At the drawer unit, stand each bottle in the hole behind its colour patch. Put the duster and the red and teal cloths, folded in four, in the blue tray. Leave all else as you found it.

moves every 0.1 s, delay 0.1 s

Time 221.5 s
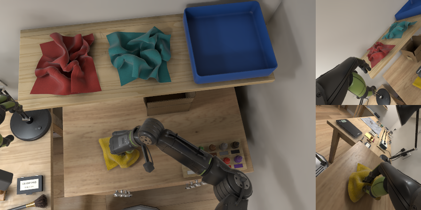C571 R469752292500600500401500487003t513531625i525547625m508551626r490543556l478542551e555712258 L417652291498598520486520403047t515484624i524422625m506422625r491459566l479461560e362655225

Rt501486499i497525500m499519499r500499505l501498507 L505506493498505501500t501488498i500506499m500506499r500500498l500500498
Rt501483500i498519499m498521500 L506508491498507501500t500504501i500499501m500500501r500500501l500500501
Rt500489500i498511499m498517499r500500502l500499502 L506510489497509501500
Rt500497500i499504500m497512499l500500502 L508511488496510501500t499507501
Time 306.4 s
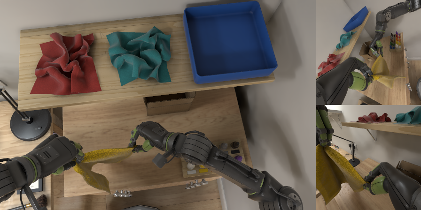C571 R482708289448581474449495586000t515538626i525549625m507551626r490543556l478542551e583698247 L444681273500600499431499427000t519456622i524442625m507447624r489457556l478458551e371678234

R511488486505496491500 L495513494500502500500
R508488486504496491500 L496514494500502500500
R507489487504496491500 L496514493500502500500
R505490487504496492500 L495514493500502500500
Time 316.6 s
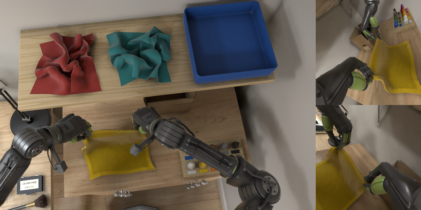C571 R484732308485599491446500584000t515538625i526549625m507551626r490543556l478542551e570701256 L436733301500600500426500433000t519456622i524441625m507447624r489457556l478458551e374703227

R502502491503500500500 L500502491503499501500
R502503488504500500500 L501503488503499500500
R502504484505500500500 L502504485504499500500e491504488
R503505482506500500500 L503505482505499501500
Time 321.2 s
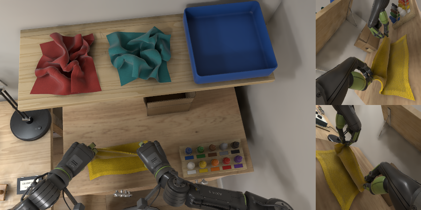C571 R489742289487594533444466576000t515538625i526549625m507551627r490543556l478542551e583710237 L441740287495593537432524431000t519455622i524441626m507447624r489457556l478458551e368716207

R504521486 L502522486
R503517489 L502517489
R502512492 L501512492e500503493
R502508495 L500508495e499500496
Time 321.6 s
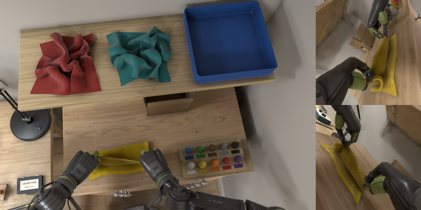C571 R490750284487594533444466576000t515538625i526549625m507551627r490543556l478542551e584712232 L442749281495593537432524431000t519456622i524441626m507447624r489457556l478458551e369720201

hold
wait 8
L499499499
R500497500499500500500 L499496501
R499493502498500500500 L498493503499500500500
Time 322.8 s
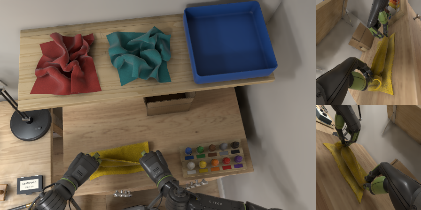C571 R490752284487594533444466576000t515538625i526549625m507551627r490543556l478542551e585713231 L442750281495593537432524431000t519456622i524441626m507447624r489457556l478458551e368720200

R499488506497500500500 L497488506497499500500
R498483509496500500500 L496483509497499499500
R497479511495500499500 L496478512496499499500
R496475513494500499500 L495475515495499499500
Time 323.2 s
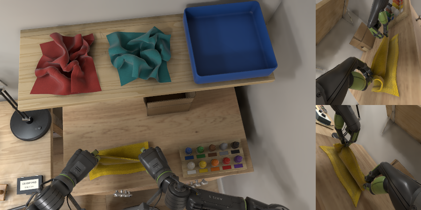C571 R489748286487595529444469577000t515538625i526549625m507551627r490543556l478542551e584711234 L442746283495594534432522430000t519456622i524441626m507447624r489457556l478458551e368718204

R496474516493501500500 L494476518494499499500
R495475519492501500500e491486524 L493478521493499499500
R495480523491500500500 L492483525493499499500
R495484526491500500500 L491488528494499499500
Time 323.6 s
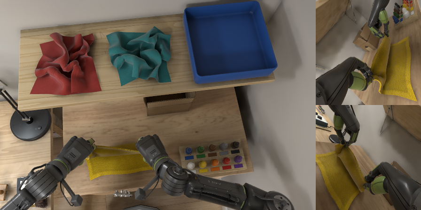C571 R487738293488597519445478581000t515538625i526549625m507551626r490543556l478542551e580706244 L440737291496597525434517427000t519456622i524441626m507447624r489457556l478458551e369711213

R494488526491500500500 L492496527494499499500
R495492525492500500500 L493502523495499499500
R496497521494500500500 L495507518497499499500
R497501516496500500500 L496509514498499500500t500478489
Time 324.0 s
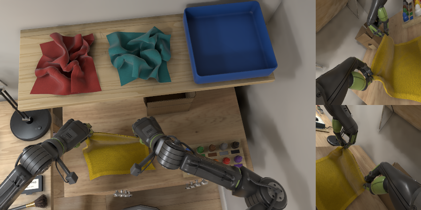C571 R485733304488599506445489583000t515538625i526549625m507551626r490543556l478542551e574703252 L437735302498599516435511425000t519456622i524441626m507447624r489457556l478458551e372707222

R499503511497500500500 L497507509
R500502506 L497504505500500500500
R500500502 L498502502500500500500
hold
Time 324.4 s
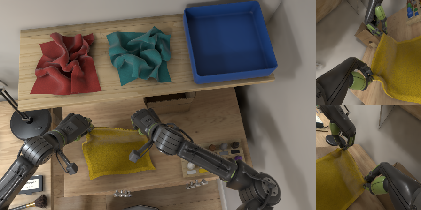C571 R484734309488599501445493583000t515538625i526549625m507551626r490543556l478542551e571702255 L436738307498599514435510425000t519456622i524441626m507447624r489457556l478458551e375707224

R501499500
hold
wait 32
R502499497 L499498497
R502499494502500500500 L500497493501500500500
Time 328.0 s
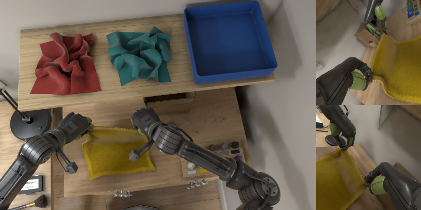C571 R484734310488599501445493583000t515538625i526549625m507551626r490543556l478542551e570703255 L436738307498599514435510425000t519456622i524441626m507447624r489457556l478458551e375707224

R503499490504500500500 L501496489503500501500
R504499486505500500500 L502495485504500501500
R504499482506500500500 L503494480504500501500
R505500479507500500500 L503494477505500501500
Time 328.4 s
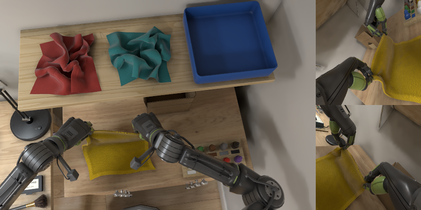C571 R485734305488599507445488583000t515538625i526549625m507551626r490543556l478542551e573703253 L437737302498598518435512425000t519455622i524441626m507447624r489457556l478458551e373708221

R505503477507500500500 L504496475505500501500
R505506477506500500500 L505500473505500501500
R505508477506500500500 L505503473505501501500
R505510477507500500500 L505506474505501501500
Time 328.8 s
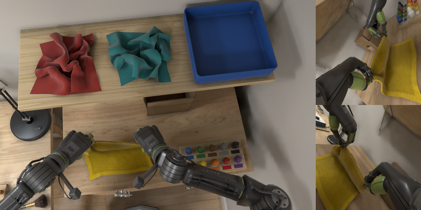C571 R487736297488598516445480581000t515538625i526549625m507551626r490543556l478542551e578705247 L439736292497597526434517427000t519455622i524441626m507447624r489457556l478458551e369711215

R504512478506499500500 L504509475505500502500
R504513480506499500500 L504511476505500501500
R504515482506500500500e509505485 L504514478505501501500
R504516483505500500500 L504516480504501501500
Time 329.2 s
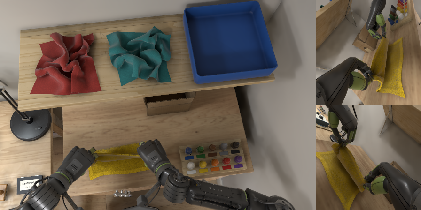C571 R489742288488596526445472578000t515538625i526549625m507551626r490543556l478542551e583708239 L441740282495594533433522429000t519455622i524441626m507447624r489457556l478458551e367715206

R503516485505500500500 L503517482504500501500
R502516487505500501500 L502516485504500501500
R502514490504500501500 L502515488
R502511493503500500500 L501512491502500500500
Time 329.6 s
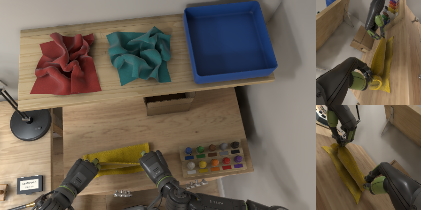C571 R490749282487594533445466576000t515538625i526549625m507551626r490543556l478542551e585711232 L443747275494592538432525431000t519455622i524441626m507447624r489457556l478458551e367720198

R501508496 L500508495502500500500
R500505497501500500500 L500506496
R500501498
R500500498
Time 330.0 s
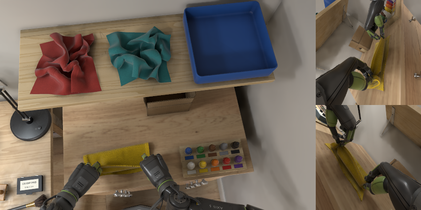C571 R490752281487593535445464575000t515538625i526549625m507551626r490543556l478542551e585713229 L443751273495591540432526431000t519455622i524441626m507447624r489457556l478458551e368722194

hold
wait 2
R500495501 L499495502
R499491504499500500500 L498491506499500500500
R498485508498500499500 L497486510498500500500e497490516
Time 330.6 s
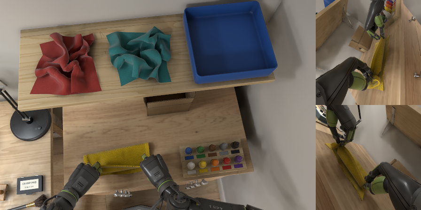C571 R490752281487593535445464575000t515538625i526549625m507551626r490543556l478542551e585713229 L443751273495591540432526431000t519455622i524441626m507447624r489457556l478458551e368722194

R497481511497500500500 L496481515498500500500
R496476515496499500500 L495477520497500499500
R495472519495500500500 L494474525496500499500
R494473524494500500500 L493476530495500499500
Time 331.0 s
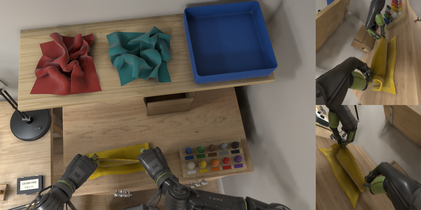C571 R489744286487594531445467577000t515538625i526549625m507551626r490543556l478542551e584710235 L442743280495593537432524430000t519455622i524441626m507447624r489457556l478458551e367717202

R493477528493500500500 L492481535494500499500
R493482529493500500500 L492489535495499499500
R493487529494500500500 L492494533496499499500
R494493525495500500500 L494501527497500499500
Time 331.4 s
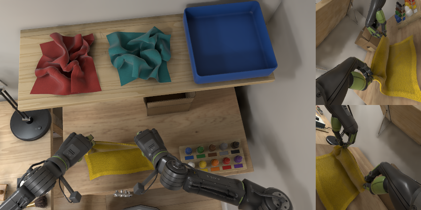C571 R486735298487597521445475580000t515538625i526549625m507551626r490543556l478542551e578706246 L439736295496596529433519428000t519455622i524441626m507447624r489457556l478458551e369711215

R496498521496500500500e490494513 L495505522497500500500
R498501514497500500500 L496506514
R499501509 L498504508
R500501503 L498502503500500500500
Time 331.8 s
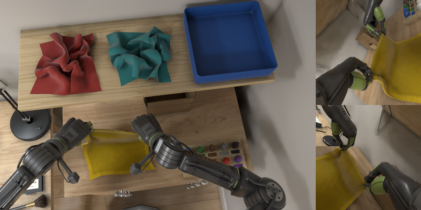C571 R484734307487598514445481581000t515538625i526549625m507551626r490543556l478542551e574704252 L437737304496597524433516427000t519455622i524441626m507447624r489457556l478458551e372708220

hold
R502501496501500500500 L499500496501499500500
R503501492502500500500 L500501493502500500500
R504502488504500500500 L501502489503500501500
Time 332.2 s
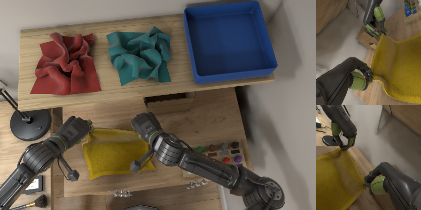C571 R484734308487598514445481581000t515538625i526549625m507551626r490543556l478542551e574704252 L437738305497597525433516427000t519455622i524441626m507447624r489457556l478458551e372708221

R504503484506500500500 L502502485505500501500
R505505479507500500500 L503503481506500502500
R506507475507500500500 L503504478507500502500
R506511474507500500500 L503507477507500501500
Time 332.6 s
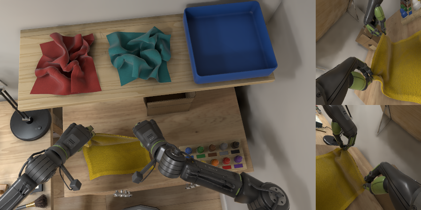C571 R485735302487597522445475579000t515538625i526549625m507551626r490543556l478542551e577705247 L438739300496595531433520429000t519455622i524441626m507447624r489457556l478458551e370711216

R506514475507500499500 L504509477507500501500
R505516477506500499500 L504511478507500502500m498511494
R505517479506500500500 L504513479507500501500
R504519481505499500500 L503515481506500501500
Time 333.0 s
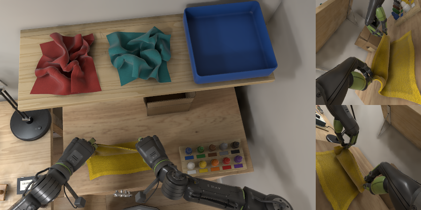C571 R488741292488594531445467577000t515538625i526549625m507551626r490543556l478542551e582709239 L440742291494591541432526431000t519455622i524441626m506447624r489457556l478458551e369717207

R503519483504499500500 L503515484505500501500
R503516487504500500500 L502513487504500501500
R503513490503500500500 L502511490504500501500
R501509493 L501507493
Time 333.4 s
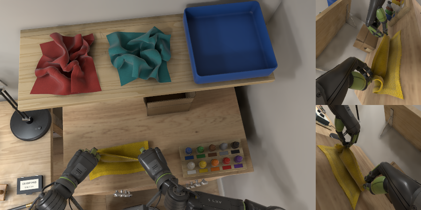C571 R489749286487592537444462574000t515538625i526549625m507551626r490543556l478542551e584713231 L442748285494588547432531434000t519455622i524441626m504448624r489457556l478458551e369722198

R501505496501500500500 L500504495
R501502497 L499501498501500500500
L500500499
R500499499
